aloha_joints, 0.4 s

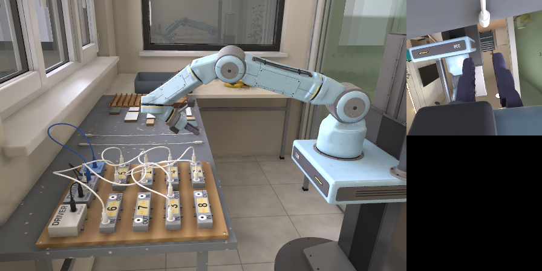R joints 8 69 -15 60 -52 133 -70, 548 -169 59, -83 0 -56, 0 -100 -1, 21. Torso joints 468. Camera 642 968 500, -10 -92 -37, -99 10 2
[0.136, 1.199, -0.270, 1.055, -0.903, 2.321, -1.213, 0.30, 0.468]

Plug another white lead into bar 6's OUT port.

[0.138, 1.221, -0.264, 1.049, -0.882, 2.291, -1.187, 0.30, 0.468]
